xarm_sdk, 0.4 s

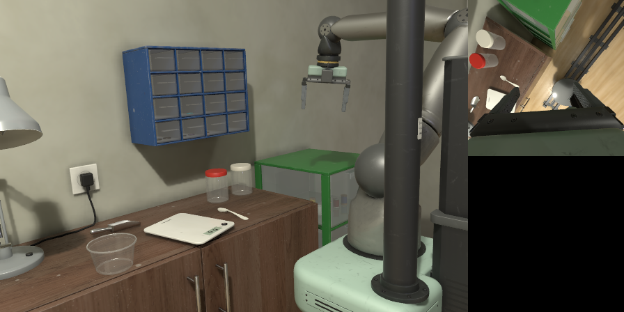R 365 -247 332, 16 -3 -99, -79 -60 -11, 110. Camera -338 732 403, 75 -64 -18, -66 -75 -6
arm.set_servo_cartesian([365.1, -246.7, 331.6, -173.4, -6.7, -53.9])
arm.set_gripper_position(850)

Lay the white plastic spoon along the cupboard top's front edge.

arm.set_servo_cartesian([370.4, -239.0, 322.5, -173.2, -7.7, -52.4])
arm.set_gripper_position(772)
